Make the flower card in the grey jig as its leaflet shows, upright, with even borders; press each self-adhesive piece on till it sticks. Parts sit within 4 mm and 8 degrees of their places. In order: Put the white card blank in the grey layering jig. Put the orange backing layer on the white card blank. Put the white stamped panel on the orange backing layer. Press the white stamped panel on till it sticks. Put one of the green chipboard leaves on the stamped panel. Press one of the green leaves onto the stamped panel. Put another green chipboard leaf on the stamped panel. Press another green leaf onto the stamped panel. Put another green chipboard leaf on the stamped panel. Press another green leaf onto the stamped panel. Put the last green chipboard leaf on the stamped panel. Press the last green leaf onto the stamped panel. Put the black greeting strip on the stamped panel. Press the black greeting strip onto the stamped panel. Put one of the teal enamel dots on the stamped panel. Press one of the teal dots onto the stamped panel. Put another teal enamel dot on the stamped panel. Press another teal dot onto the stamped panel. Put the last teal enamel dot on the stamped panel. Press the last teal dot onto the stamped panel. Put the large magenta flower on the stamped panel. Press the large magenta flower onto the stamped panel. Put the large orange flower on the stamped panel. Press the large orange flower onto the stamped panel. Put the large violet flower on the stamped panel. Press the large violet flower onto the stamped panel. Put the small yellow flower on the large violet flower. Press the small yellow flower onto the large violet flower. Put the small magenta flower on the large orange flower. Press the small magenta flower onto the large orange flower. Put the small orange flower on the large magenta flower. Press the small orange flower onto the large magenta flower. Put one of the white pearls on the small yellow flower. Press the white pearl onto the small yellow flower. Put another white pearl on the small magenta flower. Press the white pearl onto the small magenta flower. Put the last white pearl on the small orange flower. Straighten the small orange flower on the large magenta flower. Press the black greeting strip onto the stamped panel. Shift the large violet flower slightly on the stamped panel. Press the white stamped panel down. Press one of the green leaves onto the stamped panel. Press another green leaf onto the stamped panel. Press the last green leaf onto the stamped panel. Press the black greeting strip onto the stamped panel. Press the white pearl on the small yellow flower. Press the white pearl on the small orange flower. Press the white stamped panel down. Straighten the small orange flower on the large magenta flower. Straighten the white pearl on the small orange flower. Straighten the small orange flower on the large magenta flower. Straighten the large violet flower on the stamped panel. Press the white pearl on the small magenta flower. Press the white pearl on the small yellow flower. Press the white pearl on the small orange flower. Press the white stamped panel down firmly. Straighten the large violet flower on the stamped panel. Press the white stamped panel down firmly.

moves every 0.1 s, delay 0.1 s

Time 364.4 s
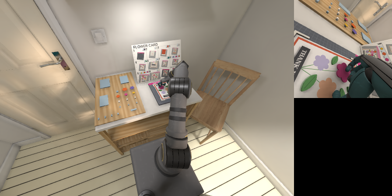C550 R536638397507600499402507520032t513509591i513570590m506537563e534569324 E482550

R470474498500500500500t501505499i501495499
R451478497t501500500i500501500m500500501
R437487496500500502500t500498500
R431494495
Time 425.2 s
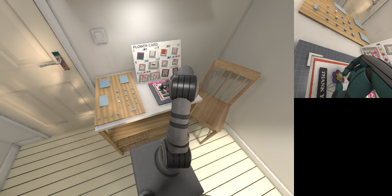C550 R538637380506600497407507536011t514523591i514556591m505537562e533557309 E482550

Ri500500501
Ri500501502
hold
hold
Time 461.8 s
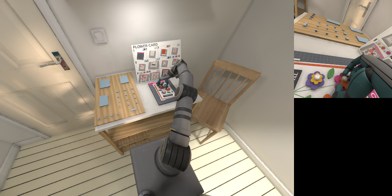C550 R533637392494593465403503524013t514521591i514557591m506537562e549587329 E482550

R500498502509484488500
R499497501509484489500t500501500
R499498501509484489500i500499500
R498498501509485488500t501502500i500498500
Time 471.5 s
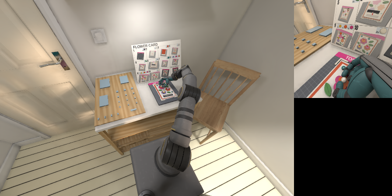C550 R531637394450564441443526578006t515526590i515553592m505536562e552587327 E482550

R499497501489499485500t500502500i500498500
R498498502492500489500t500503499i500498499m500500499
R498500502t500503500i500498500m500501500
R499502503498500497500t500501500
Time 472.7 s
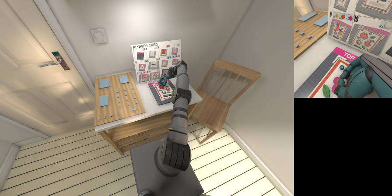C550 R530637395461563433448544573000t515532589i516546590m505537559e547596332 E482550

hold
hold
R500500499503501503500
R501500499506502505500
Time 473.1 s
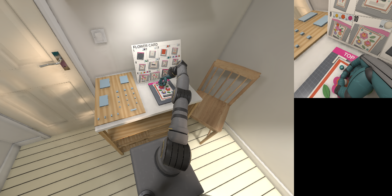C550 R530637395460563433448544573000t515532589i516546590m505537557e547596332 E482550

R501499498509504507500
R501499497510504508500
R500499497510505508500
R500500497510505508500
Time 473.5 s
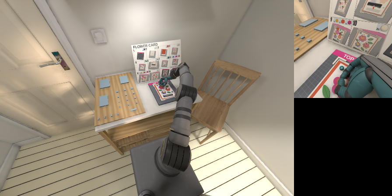C550 R530637395453566441447533578000t515532589i516546590m505537557e549588329 E482550

R500500498510505508500
R501500497510505508500
R501500497510506508500
R501500497509506508500
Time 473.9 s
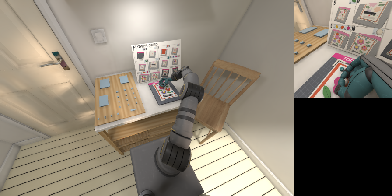C550 R530637395444567451450520584000t515533589i516546590m505537557e552581324 E482550

R501500498507504506500
Rt500499502i500502502m500500503
R500500500
hold
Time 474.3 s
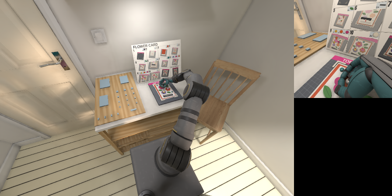C550 R530637394438567458452511587000t515532590i516546591m505536558e555577321 E482550

Rm500500504
Rm500500503
R500499500
R500494500502499499500
R500488501504498496500t500498500i499502500
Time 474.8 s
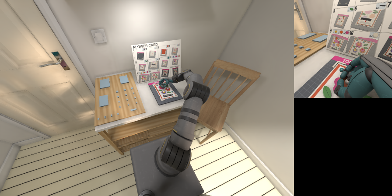C550 R530637394438567458452510587000t515532591i516547592m505536562e555577321 E482550

R500487502508495493500t500492499i499508499
R501489502512493489500t500491500i499508499
R501493502515491487500t499493500
R501496502516490486500
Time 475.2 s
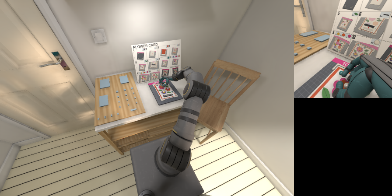C550 R530634395444573461449507586006t515526590i515553591m505536562e554575320 E482550

R501497502517490486500
R502499502517490485500
R502499502517490485500
R502499502517490485500
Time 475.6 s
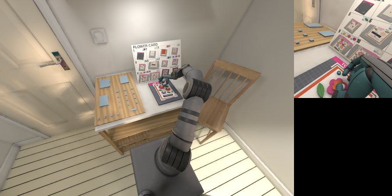C550 R531634396462588472440500580010t514523591i515556591m505536562e552570317 E482550

R501499502517490485500
R501499501517490485500
R501500501516490485500
R502501501516490486500
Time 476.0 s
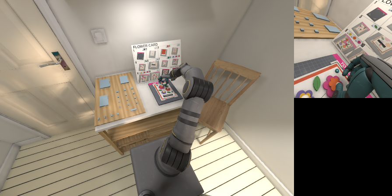C550 R532634397480597486431496572010t514523591i515556591m505536562e549566314 E482550

R502504501515491487500
R501506501513492489500
R501506500
R501504500504497496500
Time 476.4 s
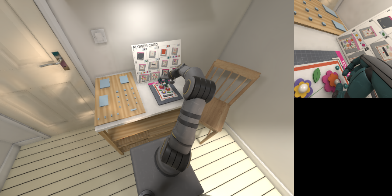C550 R533635398494600500424495565010t514523591i515556591m505536562e548562311 E482550

R500501500502499498500
hold
hold
R500500501
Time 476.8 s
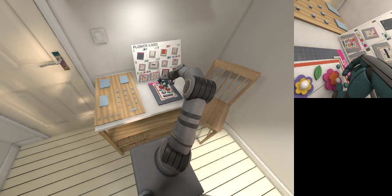C550 R533636398497600503423496563010t514523591i515556591m505536562e548561310 E482550

R500501501
R499505501
R498508501
R498508500
hold
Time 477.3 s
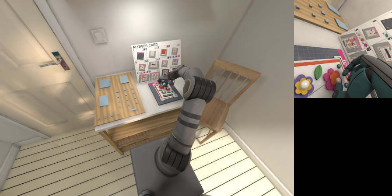C550 R533637398497600503423496563010t514523591i515556591m505536562e548562310 E482550

hold
Rt501503500i500498500
Rt501505500i500496500
Ri500496500
Ri500495500
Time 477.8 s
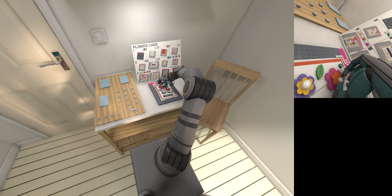C550 R533638398497600503423496563008t514525590i515554591m505536562e548562311 E482550

Ri500495500
hold
Rt500497500i501495500
Ri501495500
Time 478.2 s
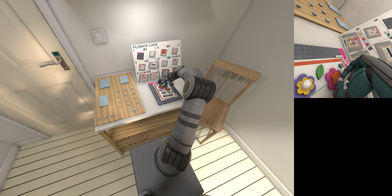C550 R533638398497600503423496563003t515527590i515549592m505536562e548562311 E482550

Ri500497500
Rt500502499i500499499m500500499
Rt500504499i500498498m500500497
hold
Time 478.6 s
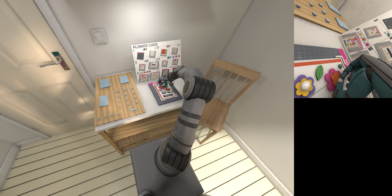C550 R533638398497600503423496563003t514525590i516546591m505536562e548562311 E482550

R500500501t501504499i501497499m500500497
Rm500500497
hold
Rt500504499i500496498m500500497
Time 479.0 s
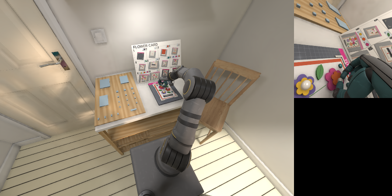C550 R533638398497600503423496563002t515526590i516546591m506537559e548562311 E482550

hold
hold
R499499499m500501498
R497499498
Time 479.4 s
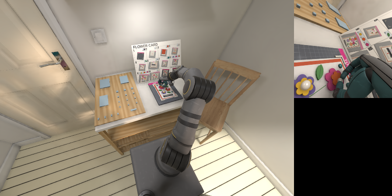C550 R533638398497600503423496563002t515526590i516546591m506537556e548562311 E482550

R496499497
R495500496
hold
R498501498
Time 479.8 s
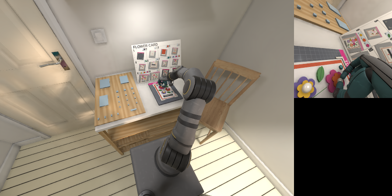C550 R532638397497600503423495563003t515526591i516546591m506538554e548561310 E482550

hold
hold
hold
Rt500502499i500498499
R500500500t500500501i500499500
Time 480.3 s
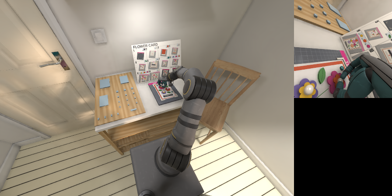C550 R531638396497600503423495563003t514526590i516546592m506538554e547561310 E482550

Rt500499500i500501500
Rt500498500i500502500
Rt500497500i500503500
Rt500496500i500503500
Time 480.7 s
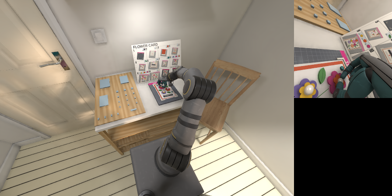C550 R531638396497600503423496563004t514525590i516547592m506538554e547561310 E482550

Rt500493501i499508500m500499503
Rm500500505
Rt500495500m500500505
Rt500497500m500500505
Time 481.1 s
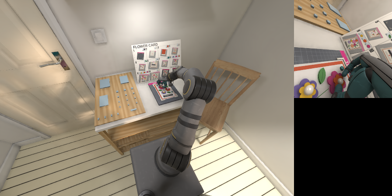C550 R531638396497600503423496563013t514520590i515554592m506537557e547561310 E482550

R500497500
R500490500
R500487500t500501500m500500501
Rt500504500
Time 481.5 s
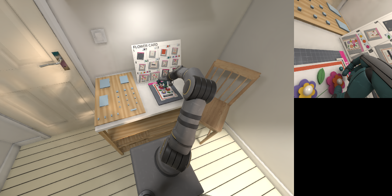C550 R531637396497600503423496563016t514517590i515556592m506537561e547561309 E482550

Rt501505500
hold
Rt500502500
hold
hold
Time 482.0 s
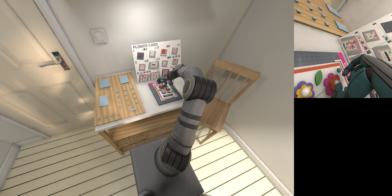C550 R531635396497600503423496563011t514522590i515556592m506537562e547560309 E482550

R500500501499493500500t499494500i499507500
R500500500499485499500t499493500
R500500500499479498500
R500500500499477498500
R500501500499476498500
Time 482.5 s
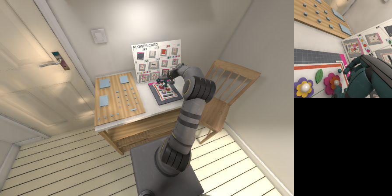C550 R531635396497600502416497554020t514517590i514562592m506537562e548562311 E482550

R500502500499477498500
R500505500499479498500
R500508500499483499500
R499510500499489499500
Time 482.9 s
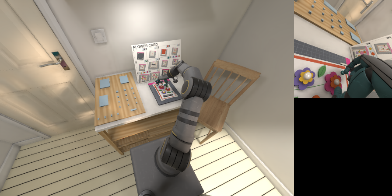C550 R531635396499600501405499531021t513516591i514563592m506537562e549568316 E482550

R500511500
R500508500
hold
hold
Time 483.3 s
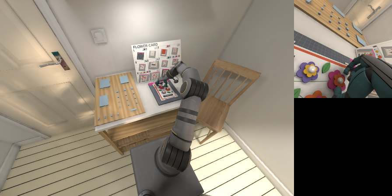C550 R531639396500600500402500522021t513516591i514563592m506537562e550571319 E482550

Rt500503500i500497500
Rt501505500i501495500
Ri501495500
Ri501495500
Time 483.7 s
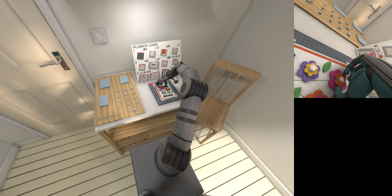C550 R531639396500600500402500522018t514518591i514560592m506537562e550571319 E482550

Rt500498500i501495500
Ri500495500
Rt500498500i500499500
Rt500502499i500499499
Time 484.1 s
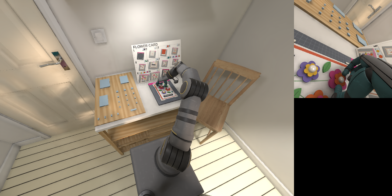C550 R531639396500600500402500522015t514518591i515555592m506537562e550571319 E482550

Rm500500498
Rt500503499i500498499m500500497
Rt500502500
Rm500500497
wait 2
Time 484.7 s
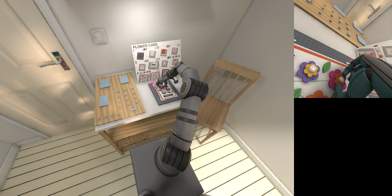C550 R531639396500600500402500522013t514520590i515555591m506537558e550571319 E482550

R498500500
hold
R497500500
R497500501
hold
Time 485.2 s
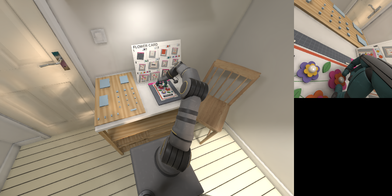C550 R531639396500600500402500522013t514520590i515555591m506537557e549571319 E482550

Ri501497499
R499500500t500502499m500500499
hold
hold
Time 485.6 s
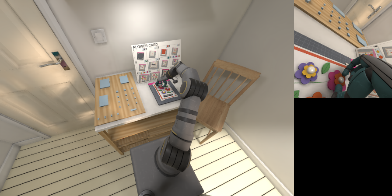C550 R530639396500600500402500522013t514520591i515555591m506537557e549571319 E482550

Ri500497499
Rm500500499
R500499500
R501498500
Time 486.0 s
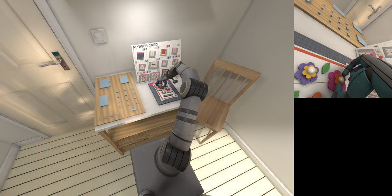C550 R530639396500600500402500522013t514521591i515555592m506537556e549571319 E482550

R501497500
R501497500
Ri501496498m500500499
hold
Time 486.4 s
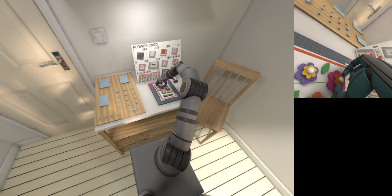C550 R531638396500600500402500522012t514521591i515555592m506537556e549571319 E482550

R501499500t500502499
hold
hold
hold
R500500499
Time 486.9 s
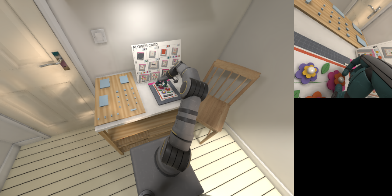C550 R531638396500600500402500522012t514521591i515555591m506537555e549571319 E482550

R501501498
R501502498
R501503498i500497499
Rt500501500i500499500
Rt500499500i500501500
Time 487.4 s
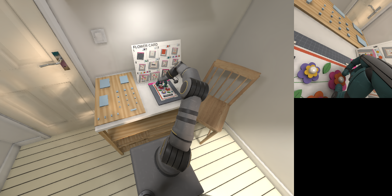C550 R531639396500600500402500522012t514521591i515555591m506537555e549570318 E482550

Rt500498500i500501500
Rt500497500i500502500
Rt500497500i500503500
Rt500496500i500504500
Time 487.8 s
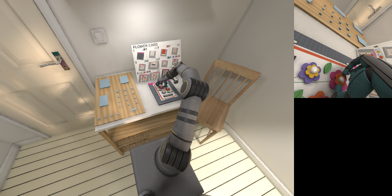C550 R531639396500600500402500522015t514519591i515556592m506537555e550570318 E482550

Rt499498500i499505500m500500502
Rm500500505
hold
R500499500m500500505
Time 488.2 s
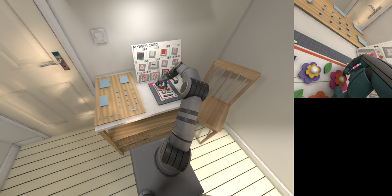C550 R531639396500600500402500522020t514516591i514561592m506537557e550570318 E482550

R500496500
R500492500
R500489500m500500501
R500488500
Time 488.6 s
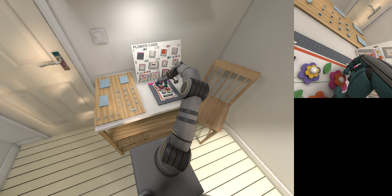C550 R531638396500600500402500522020t513516591i514562592m506537561e549570318 E482550

R500491500
hold
hold
R500499500
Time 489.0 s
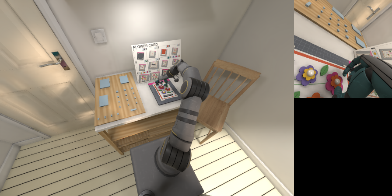C550 R531635396500600500402500522020t513516591i514562592m506537562e549569318 E482550

hold
hold
R505494492500504500500t501502500i500499500
R509489484500508500500t500504499i500497499m500500499
R511489480500514500500t501502500i500498500m500500501
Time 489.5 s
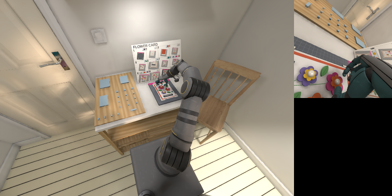C550 R532634394500600500403500523019t513517591i514562592m506537562e549569317 E482550

R510493480500519500500t500501499
R510498482500523500500t500503499i500497499m500500499
R509500483500524500500t500501500i500499500m499500500
R509501484500524500500t500501500i500497499m500500499
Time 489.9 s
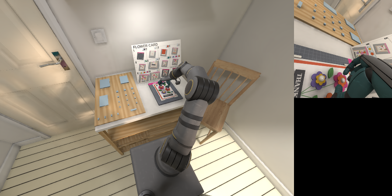C550 R535632388500600500410500543015t514520590i514559591m506537562e549560308 E482550

R509501485500524500500i500500501m500500501
R509501485500524500500t500501500i500498500
R509501485500525500500t500500501i500500501
R508501485500525500500
